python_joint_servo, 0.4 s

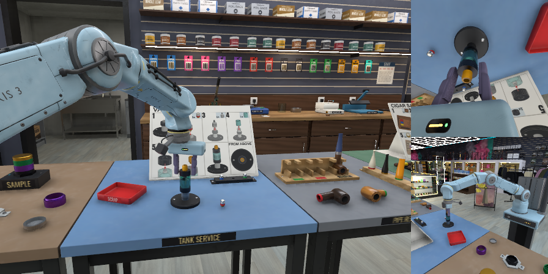R joints 22 64 -13 49 -10 81 -37, 678 -315 102, 0 1 -100, 33 95 1, 40. Torso joints 582. Camera -24 -281 348, 97 -16 -20, -16 -99 1
arm.servo_j([0.391, 1.115, -0.229, 0.853, -0.168, 1.416, -0.654])
arm.gripper.move(0.040)
torso.move(0.582)

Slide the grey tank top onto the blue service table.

arm.servo_j([0.356, 1.194, -0.416, 0.712, -0.036, 1.539, 0.126])
